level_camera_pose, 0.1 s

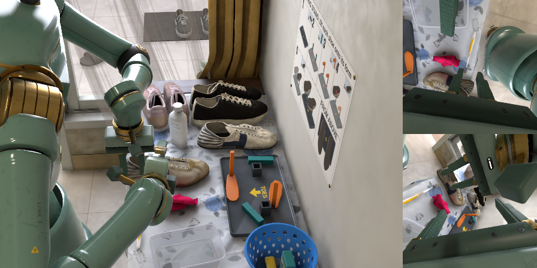R -99 792 843, 1 43 90, 16 -89 42, 110. L -168 843 894, 0 100 -1, -100 0 -6, 30. Base. Camera 1028, 0 63 77, 100 0 0
R475698461501543590516411542110 L458711474500600499400500494030 B500500500

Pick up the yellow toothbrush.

R475698461501542591516410542110 L458711473500600500400500494030 B505509496
